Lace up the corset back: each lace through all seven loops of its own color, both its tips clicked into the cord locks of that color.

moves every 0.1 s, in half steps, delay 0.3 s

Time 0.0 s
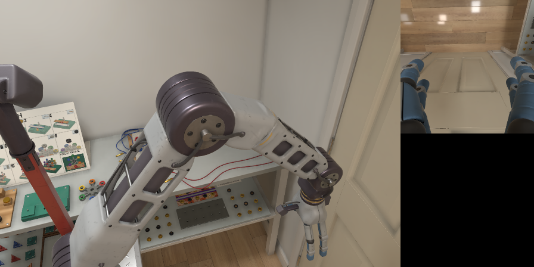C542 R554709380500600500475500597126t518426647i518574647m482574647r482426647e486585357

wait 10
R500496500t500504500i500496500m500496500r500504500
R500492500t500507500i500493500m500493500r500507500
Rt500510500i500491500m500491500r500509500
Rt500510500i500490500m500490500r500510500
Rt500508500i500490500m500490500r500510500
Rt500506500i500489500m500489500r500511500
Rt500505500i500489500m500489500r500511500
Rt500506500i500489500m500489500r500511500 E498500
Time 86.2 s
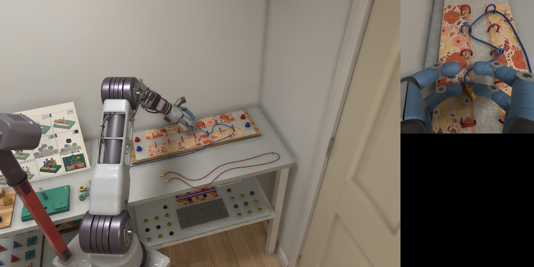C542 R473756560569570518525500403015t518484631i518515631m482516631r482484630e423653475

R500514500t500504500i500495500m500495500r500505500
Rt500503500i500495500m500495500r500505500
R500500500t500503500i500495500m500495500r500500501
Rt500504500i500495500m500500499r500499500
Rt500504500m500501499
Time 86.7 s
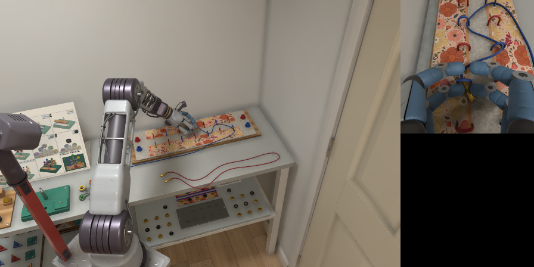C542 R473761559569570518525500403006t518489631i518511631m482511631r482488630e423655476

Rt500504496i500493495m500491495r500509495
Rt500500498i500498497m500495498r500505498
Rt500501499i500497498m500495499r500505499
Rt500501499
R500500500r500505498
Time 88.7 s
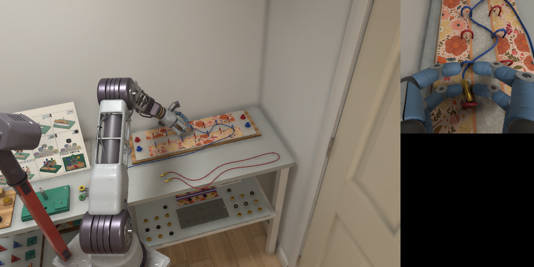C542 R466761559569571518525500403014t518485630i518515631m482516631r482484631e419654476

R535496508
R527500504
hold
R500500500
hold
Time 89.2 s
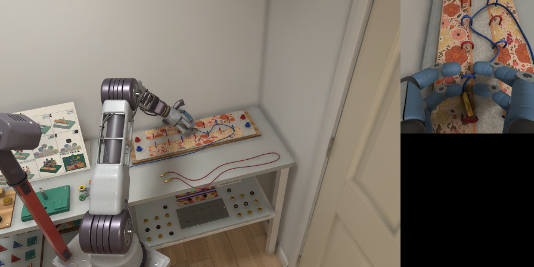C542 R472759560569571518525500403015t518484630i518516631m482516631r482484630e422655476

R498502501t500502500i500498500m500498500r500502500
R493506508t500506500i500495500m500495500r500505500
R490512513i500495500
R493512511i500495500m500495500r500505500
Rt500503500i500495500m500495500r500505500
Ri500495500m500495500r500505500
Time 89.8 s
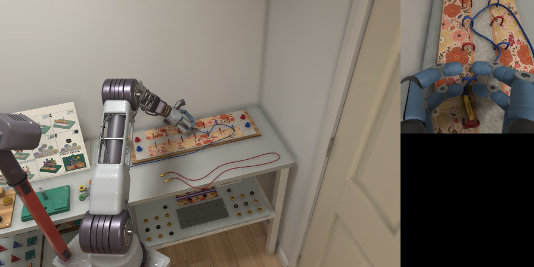C542 R472760561569570518525500403011t518487630i518514631m482515631r482486630e422656477

Rt500503500i500495500m500495500r500505500
Rt500504500i500495500m500495500r500505500
Rt500504500i500495499m500494499r500506499
Rt500504500i500494499m500493499r500506499
Rt500505499m500498498r500502498
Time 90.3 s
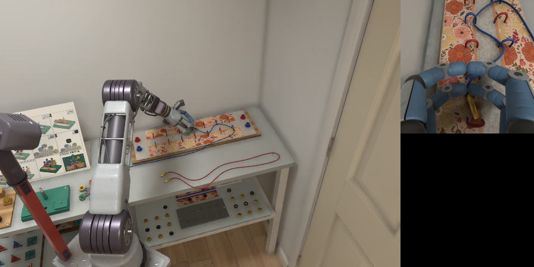C542 R471761562569570518525500403000t518492630i518506631m482508631r482492631e422657478

Rt500506499r500502498
Rt500502498i500496497m500496497r500504497
Rt500507494i500487491m500487493r500512493
R500498500t500514488i500477482m500477484r500523484
R497490500t500521482i500469471m500468472r500531472
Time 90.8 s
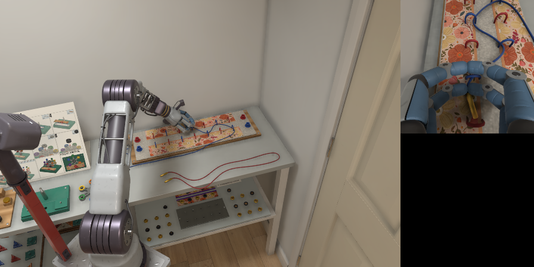C542 R471761562569571518525500403000t518495633i518506633m482508632r482493632e422657478

R498480494t500522481i500468469m500467469r500533469
R508474471t500521481i500468469m500467469
R521478443
R528488414
R530500397
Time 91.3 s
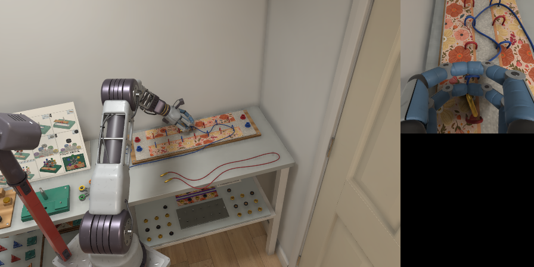C542 R470759562569570518525500403000t518496631i518505631m482506632r482493632e422656477

R531502391
R526496405
R510480458
R494468518
R485470555
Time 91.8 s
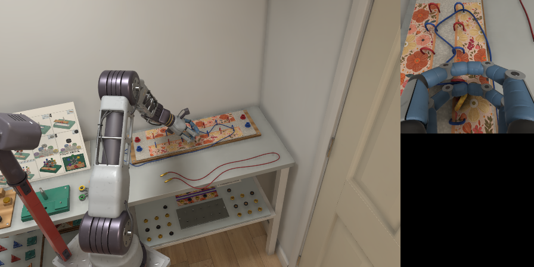C542 R478757538569571518525500403000t518496631i518505631m482506632r482493632e425642466

R485482558
R490492539
hold
R500500503
hold
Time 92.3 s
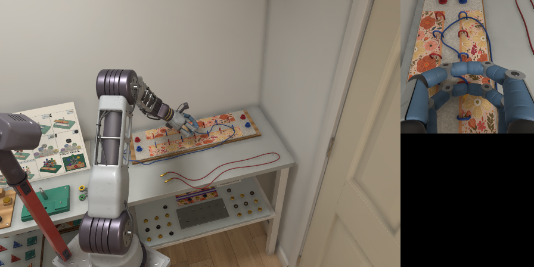C542 R476751544569571518525500403000t518496631i518505631m482506632r482493632e425640465

hold
hold
hold
hold
hold
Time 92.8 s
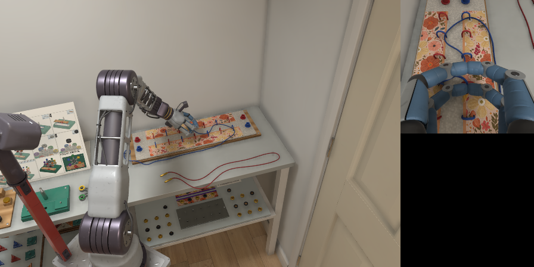C542 R476751544569571518525500403000t518496631i518505631m482506632r482493632e424641466

hold
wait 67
R489498486
R476496473
R470500475
R474508487
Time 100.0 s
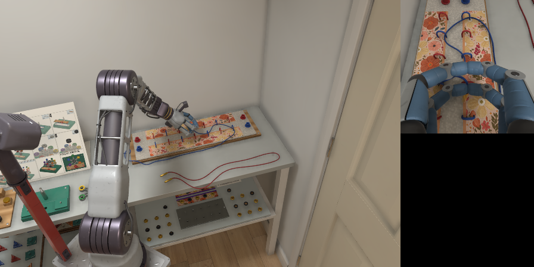C542 R476751544569571518525500403000t518496631i518505631m482506632r482493632e424641466

R483514495
R490518497
R503520500
R512516503
R518516506
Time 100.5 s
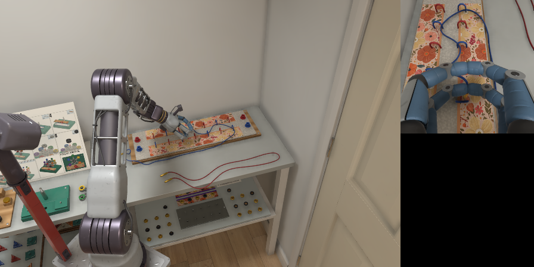C542 R470752540569571518525500403000t518496631i518505631m482506632r482493632e421639464

R515516506
R507518505
R497518502
R484516502
R474510503t500521482i500468470
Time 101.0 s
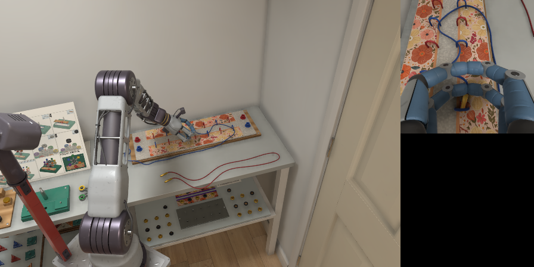C542 R473757541569571518525500403000t518496631i518505631m482506632r482493632e423642467

R477506503t500514487i500476479m500475479r500525479
R488508502t500500496i500495493m500493492r500507492
R497506500t500490500i500509499m500508499r500493499
Rt500490501i500512500m500510499r500490499
Rm500511501r500489501
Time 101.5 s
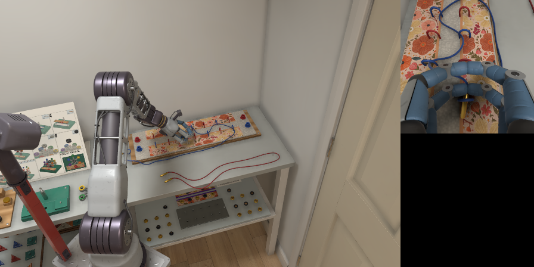C542 R468760542569571518525500403000t518495630i518504631m482506632r482493632e421644469

R500498500m500506501r500494501
R500484503m500501500r500499500
R499468506
R488466502
R476476496
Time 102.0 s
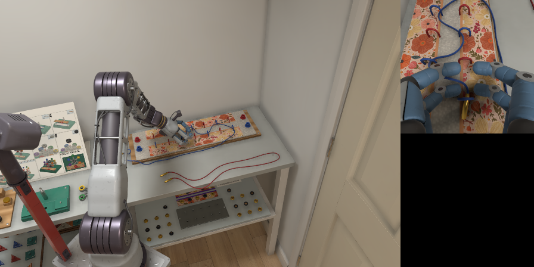C542 R468760542569571518525500403015t518485631i518516630m482517631r482483631e420645469

R468496492
R469510494
R481514495
hold
hold
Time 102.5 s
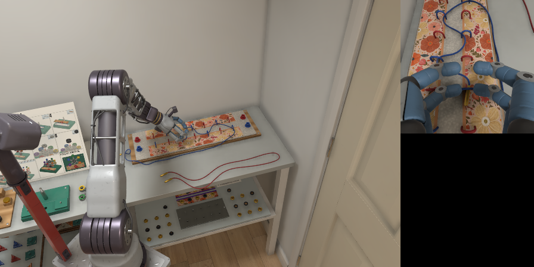C542 R463755541569571518525500403016t518484631i518516631m482516631r482484630e418641466

hold
R498510501
R500518503t500502500i500498500m500498500r500502500
R500524503t500506500i500495500m500495500r500505500
R500522500
R500516500t500504500i500495500m500495500r500505500
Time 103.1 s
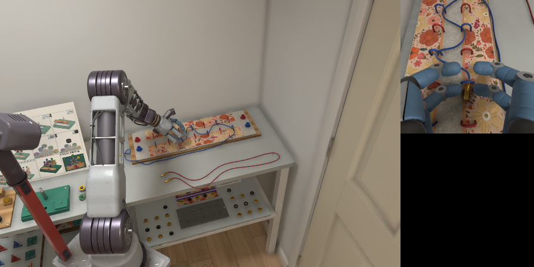C542 R461758541569571518525500403016t518484631i518516631m482516631r482484630e417642467

Rt500503500i500495500m500495500r500505500
Rt500503500i500495500m500495500r500505500
Rt500504500i500495500m500495500r500505500
Rt500504500i500496500m500500499r500500499
Rt500501498i500496498m500495497r500505497
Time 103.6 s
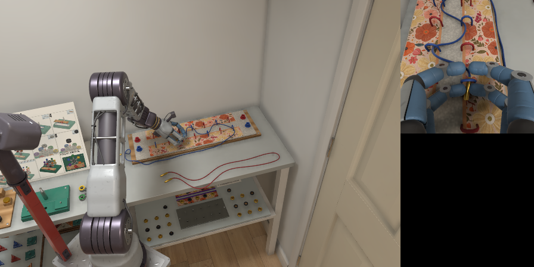C542 R462761541569571518525500403002t518491631i518509631m482510631r482490631e417645469

Rt500503496i500493495m500491494r500508495
Rt500500498i500498497m500496497r500504498
hold
Ri500499499m500496498
R497492500
